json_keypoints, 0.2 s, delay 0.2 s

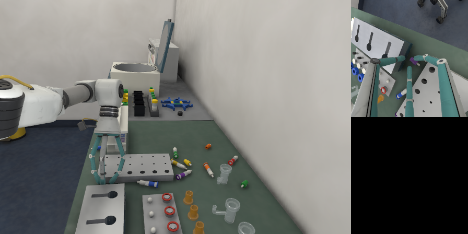R 495 -578 46, -47 -11 -87, 85 21 -49, 29, tips 0 -21 200, 18 11 199, -18 11 200. Base. Camera -43 -864 541, 91 13 -40, 17 -98 8
{"arm": {"points": [551.8, -564.4, 151.2, 474.0, -583.1, 58.3, 515.9, -572.8, 34.3], "thumb": [0.0, -21.3, 199.8], "index": [18.0, 10.7, 199.5], "middle": [-18.2, 10.6, 199.8]}, "base": [0.0, 0.0, 0.000]}

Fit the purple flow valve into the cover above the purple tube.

{"arm": {"points": [550.5, -564.5, 138.3, 472.7, -583.3, 45.5, 514.7, -573.0, 21.4], "thumb": [0.0, -21.5, 199.8], "index": [17.9, 10.7, 199.5], "middle": [-18.1, 10.6, 199.9]}, "base": [-0.1, -0.2, 0.000]}
